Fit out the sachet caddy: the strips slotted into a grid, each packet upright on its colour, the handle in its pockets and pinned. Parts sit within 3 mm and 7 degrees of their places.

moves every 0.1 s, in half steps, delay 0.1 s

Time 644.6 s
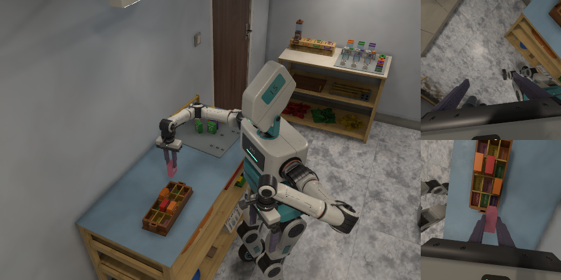C538 R442822603501600500407500536029e477775670 L544778454500600500459500591128e611745446

R489504391499502502500e459484412
R490506390499502502500
R491506392498502501500
R489506391498502501500
R489506391
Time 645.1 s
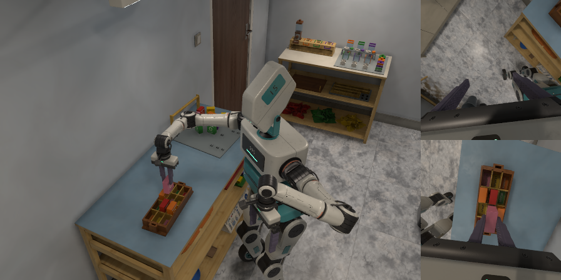C538 R439824570501600501408500538029e466772638 L544778454500600500459500591128e610745446

R489506391499502502500
R489510393
R490516403500502500500
R493522433
R496524466
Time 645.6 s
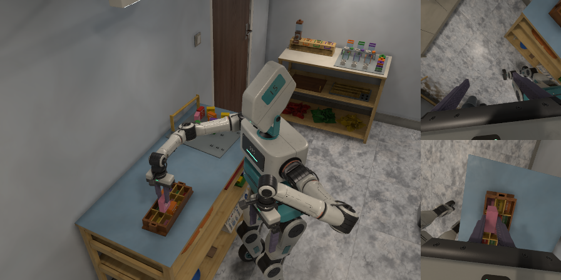C538 R437827545501600501408501540029e467771614 L544779454500600500459500591128e611745446

R497520488
R499514496
R500510500498500501500
hold
R500502500
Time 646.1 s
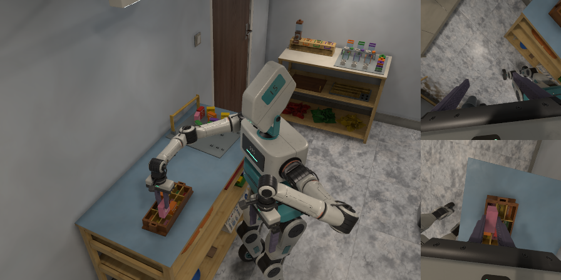C538 R437831543500600500408500540029e468773610 L544779454500600500459500591128e611745446

R500500500
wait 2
R500510500
R499520498
R500534500
R500544500
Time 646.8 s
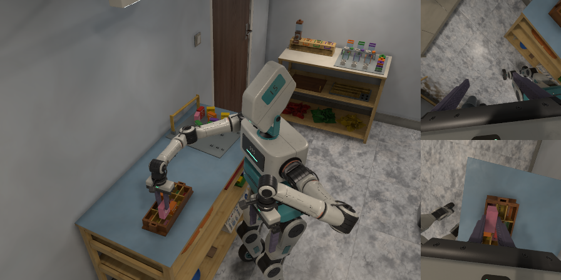C538 R437834542500600500408500540029e468774610 L544778454500600500459500591128e611745446

R500552500
R500552500
R500550500
R500544500
R500534500
